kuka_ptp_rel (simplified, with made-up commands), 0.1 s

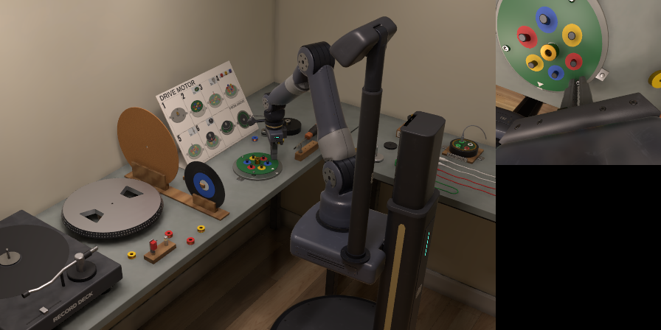R joints 28 35 95 0 50 112, 432 -199 33, -1 0 -100, 65 -76 0, 8. Torso joints 428. Base. Camera -624 1637 1261, 46 -72 -51, -84 -54 0

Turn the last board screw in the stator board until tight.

GRIP(17.5)
